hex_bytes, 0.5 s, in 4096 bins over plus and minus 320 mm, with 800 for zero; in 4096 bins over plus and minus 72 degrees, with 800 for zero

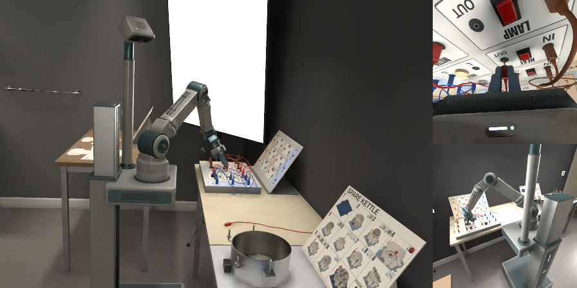R 101 609 2049, 56 82 -13, 23 0 97, 11. Base. Camera 683, 2 23 97, 100 -7 0

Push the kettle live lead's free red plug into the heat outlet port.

81C801824800800800FFF800800800
